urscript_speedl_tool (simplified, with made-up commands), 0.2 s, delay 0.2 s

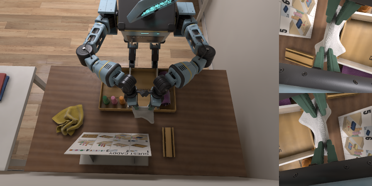R -6 984 332, 22 94 -28, -1 -28 -96, 10. L 75 984 330, -23 93 -27, 1 28 96, 10. Base. Camera 1157, 1 92 39, 100 -1 0

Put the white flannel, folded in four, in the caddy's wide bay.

right: speedl(in_tool([-0.006, -0.092, 0.039, -0.21, -0.01, -0.06]), a=5)
right: rq_move(241)
left: speedl(in_tool([-0.010, 0.089, 0.037, 0.24, -0.01, 0.07]), a=5)
left: rq_move(242)
set_base([0.000, 0.000, 0.00])
